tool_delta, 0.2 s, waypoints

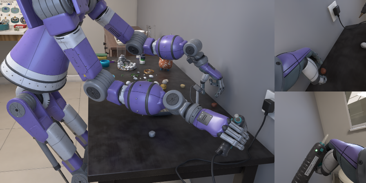R 316 393 600, 84 53 -12, 11 -38 -92, 17, tips 15 23 124, 21 58 125, 4 54 123, -12 69 121. L 347 436 1026, 0 100 0, -94 0 34, 42, tips 15 -18 125, 24 -75 125, 6 -76 125, -10 -40 66. Base. Camera 506, 1 39 92, 100 -3 0

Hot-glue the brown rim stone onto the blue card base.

R500500500501500500486t502512498i500495498m500500501r500500500 L483473552500500499498t500498499i500501500m500504500r500500500 B500500500
